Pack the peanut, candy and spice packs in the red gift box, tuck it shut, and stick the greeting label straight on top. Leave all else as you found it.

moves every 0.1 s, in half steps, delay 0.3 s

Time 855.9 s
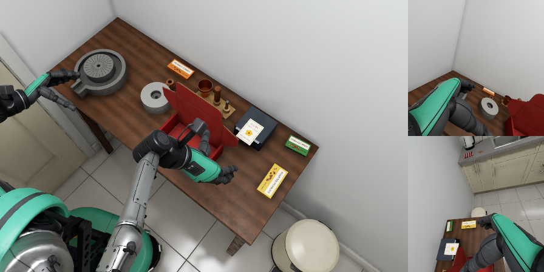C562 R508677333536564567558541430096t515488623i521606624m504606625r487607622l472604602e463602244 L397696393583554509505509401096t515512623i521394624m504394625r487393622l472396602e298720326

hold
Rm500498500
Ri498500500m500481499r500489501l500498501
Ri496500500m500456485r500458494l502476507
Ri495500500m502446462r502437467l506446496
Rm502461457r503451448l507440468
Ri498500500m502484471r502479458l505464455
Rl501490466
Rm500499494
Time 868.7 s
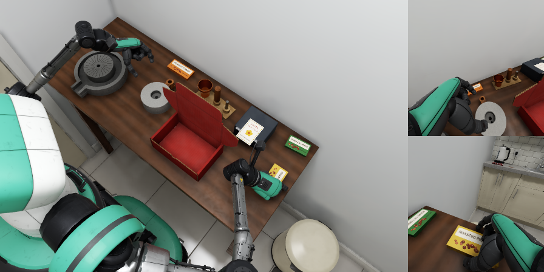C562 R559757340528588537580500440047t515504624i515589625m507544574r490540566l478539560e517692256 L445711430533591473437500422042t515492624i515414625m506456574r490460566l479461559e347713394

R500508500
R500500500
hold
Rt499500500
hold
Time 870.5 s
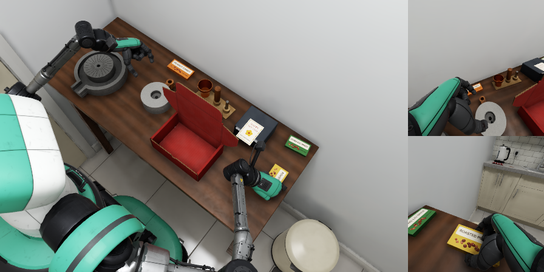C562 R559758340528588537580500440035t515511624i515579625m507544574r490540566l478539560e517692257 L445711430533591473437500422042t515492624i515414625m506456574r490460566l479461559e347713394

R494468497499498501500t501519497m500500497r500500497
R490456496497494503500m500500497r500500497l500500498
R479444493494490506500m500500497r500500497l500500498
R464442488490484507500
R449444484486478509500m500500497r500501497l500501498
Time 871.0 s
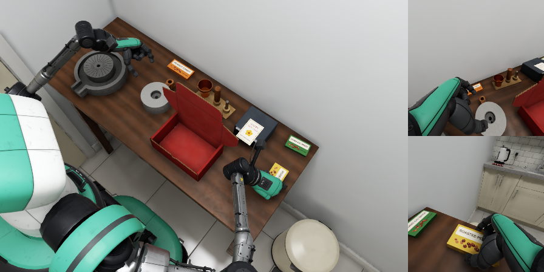C562 R558754340528589537580500441033t515513624i515578625m507544569r490540561l479539555e517691256 L445711430533591473437500422042t515492624i515414625m506456574r490460566l479461559e347713394

R439448483485474510500
R433450480483470512500m500500497l500501498
R432452478482468513500
R436456483485468513500m500501498r499501499l500501499
R443462484487468513500
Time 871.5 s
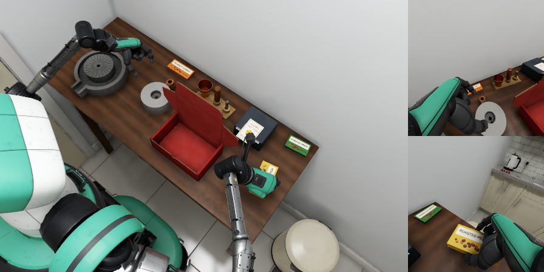C562 R546740336515594531590500456033t515513624i515578626m507544565r490541557l479540552e517684248 L445711430533591473437500422042t515492624i515414625m506456574r490460566l479461559e347713394

R455470487493468513500
R466476489500466511500r500502499
R476486493506466511500
R483490495510466513500
R486494495511466511500
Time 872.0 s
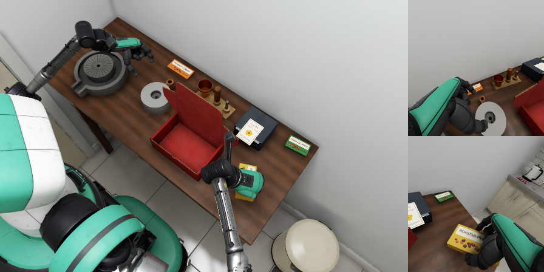C562 R531730332497597523598507483034t515513624i515578626m507545562r490542556l478541551e516677240 L445711430533591473437500422042t515492624i515414625m506456574r490460566l479461559e347713394

R487494496511466511500
R487494496513466513500
R487494499514466511500
R479496507514466508500
R468498522511468505500
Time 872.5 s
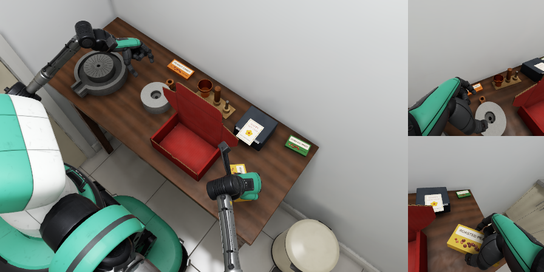C562 R526728331479594528597517516034t515513624i515578626m507545562r490543556l478542551e510668228 L445711430533591473437500422042t515492624i515414625m506456574r490460566l479461559e347713394

R455504540510470501500
R443510556510472498500
R433514569510474496500t502518498
R428514575511474494500
R425514577510474493500e532548565
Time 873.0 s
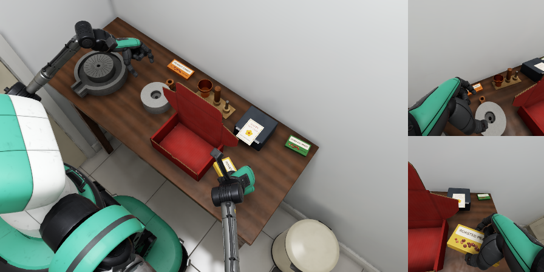C562 R517727337467589530588518545034t515513624i515578626m507545562r490543556l478542551e507666225 L445711429533591473437500422042t515492624i515414625m506456574r490460566l479461559e347713394

R425516577510474493500e529546573
R426514579510474493500e524550576
R428516575510474493500e517552575
R435512567510478493500e511544569
R446510556508482494500
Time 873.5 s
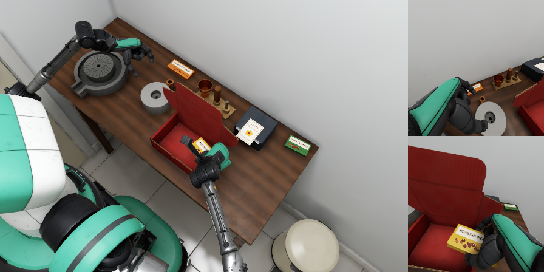C562 R498732356464589529575509566034t516513624i515578626m507545562r490543556l478542551e516677240 L445711430533591473437500422042t515492624i515414625m506456574r490460566l479461559e347713394

R461506540506488497500
R476504524504492499500
R489502511
hold
R500500500500500500500
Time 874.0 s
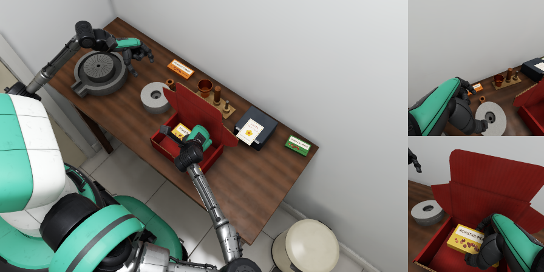C562 R483734371463588529563501578034t516512624i515578626m507545562r490543556l478542551e518688257 L445711430533591473437500422042t515492624i515414625m506456574r490460566l479461559e347713394

hold
R499500499
R494504500
R490514502
R489534503
R490552502
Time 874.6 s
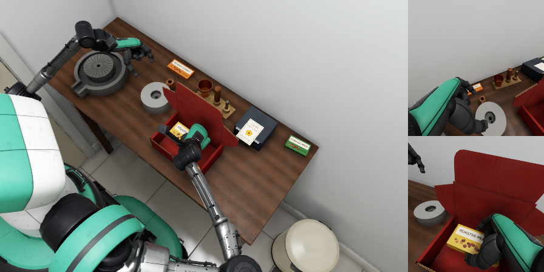C562 R483735372463588529562500578034t516512624i515578626m507545562r490543556l478542551e518689259 L445711430533591473437500422042t515492624i515414625m506456574r490460566l479461559e347713394

R494566500
R500570500
R500562500
R499550499
R500534500e497508503
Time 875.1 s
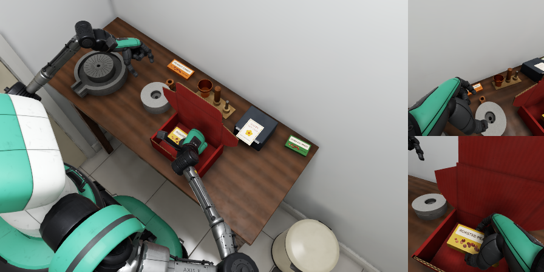C562 R480747373463588529562500578034t516512624i515578626m507545562r490543556l478542551e517694260 L445711430533591473437500422042t515492624i515414625m506456574r490460566l479461559e347713394

R501520499t502514499i501486498
R500508500t500505500i500495500
Rt500499500i500501500
Ri500501500
Rt500498500i500502500
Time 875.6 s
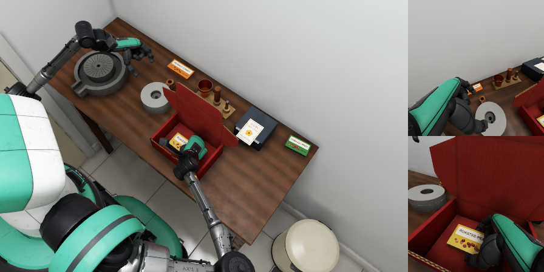C562 R480757373463588529562500578034t516512625i516578626m507545562r490543556l478542551e515698261 L445711430533591473437500422042t515492624i515414625m506456574r490460566l479461559e347713394

R500504500t500498500i500502500
Rt499494500i500506500m500500502r500499501l500499501
Rt499490500i500509500m500499506r500499502l500499504
Rt498490500m500498507r500498506l500499503
Rt498491499m500499507r500499504l501499506
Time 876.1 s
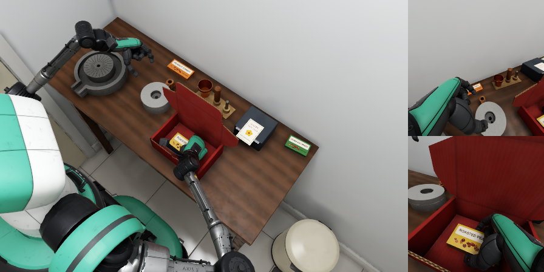C562 R481757373463588529562500578038t517510625i515581626m507545562r490543556l478542551e515699261 L445711430533591473437500422042t515492624i515414625m506456574r490460566l479461559e347713394

R499498499t497494499m500500506r500497504l501499504 L504502504
R499490499r500498503l501499504 L511506511500498500500
R500476500t498501500r500500505 L520514525499496499500
R500460500t500507501i500496500r500501503 L532524539
R499444496t501513501i500491500m500500497r500501499l500501498 L542536555500498497500
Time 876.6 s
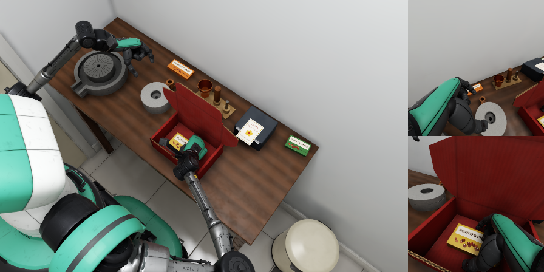C562 R480757373463588529562500578052t515499624i515590626m507543573r490540562l479539558e515699261 L446712430533591473437500422042t515492624i515414625m506456574r490460566l479461559e347713394

R498428493t501504500i499500500m500500501r500500501l500500501 L549546567499498496500
R500418486500502500500t501503500i500497500m500500501r500500501l500500501 L551556571
R505412480501504501500t500499500i500502500 L550564569500498497500
R515410473503506503500t500499500i500502500 L548572560
R525410466501508504500t500504500i500497500l500500499e508444457 L545582549
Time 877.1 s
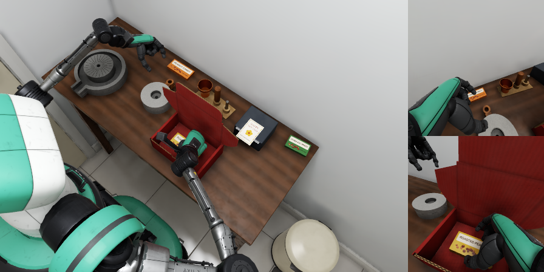C562 R480743372463588529562500578042t515508625i515585626m507543573r490540565l479539559e516694260 L456721443535589472438500421042t515493624i515414625m506456574r490460566l479461559e356713396

R538414461501510504500t500500499i500499500l501500500 L540580542500498497500
R549420458501512504500t500502500i500499500 L534574533
R560428458501514504500t500509499i501492499m500500498r500501498l500500499 L526558525
R570440459501516504500t500501500i500500499m500500501r499500500l499500500 L517540517
R579450459501516504500m500500501r500500501l500500501 L510522510
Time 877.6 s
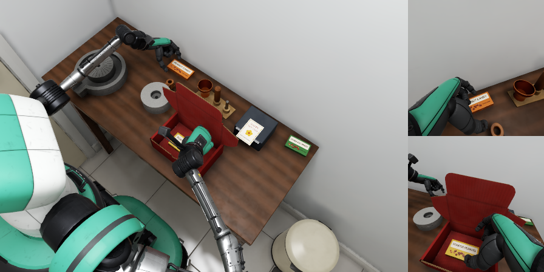C562 R487721364464587534568500573040t515509624i515584626m507543574r490540566l479539559e518682250 L467740457537588471439499421042t515493624i515414625m506456574r490460566l479461559e371712396

R586460458499516504500r500500501l500500501
R590468456499514504500 L500502500
R593476456501512504500 L500502500500498500500
R593486453503510503500 L500500500
R593494451504506501500
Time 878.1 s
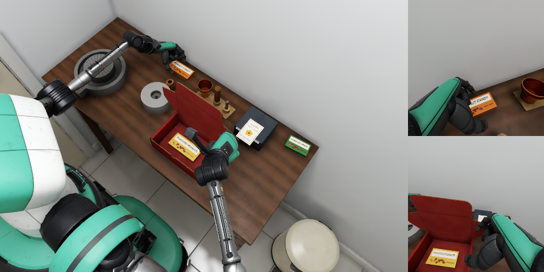C562 R507707353466586539578502563038t515510624i515584625m507543574r490540566l478539560e513671234 L471748460537588471439500421042t515493624i515414625m506456574r490460566l479461559e378711396

R586502452507502501500
R574506458507498501500
R556508468506498500500
R538506478504498499500
R521502487
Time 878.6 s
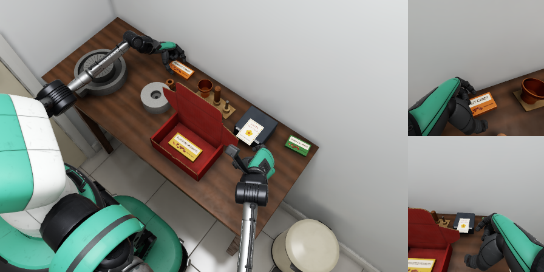C562 R530705341466583544581502559039t515510624i515584625m507543574r490540566l478539560e505663223 L471748460537588472440500420042t515493624i515414625m506456574r490460566l479461559e378712396

hold
R501500499
hold
hold
L503506506
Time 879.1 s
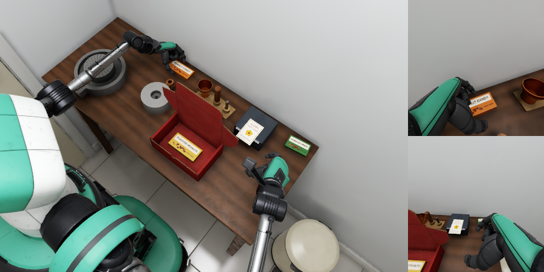C562 R538706337466582546580500560039t515510624i515584625m507543574r490540566l478539560e503662220 L471748460537588472440500420042t515493624i515414625m506456574r490460566l479461559e378712396

L507514510
L509524514
L509530514501500499500
L506528508
L501522504
L499512501
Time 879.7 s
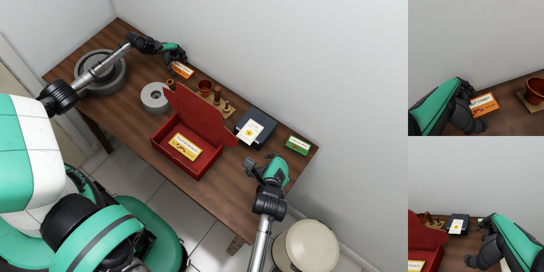C562 R538706337466582546580500560039t515510624i515584625m507543574r490540566l478539560e503662220 L472752462537588471439500420042t515493624i515414625m506456574r490460566l479461559e380710396

hold
hold
hold
L500502500
L500504500
L500506500
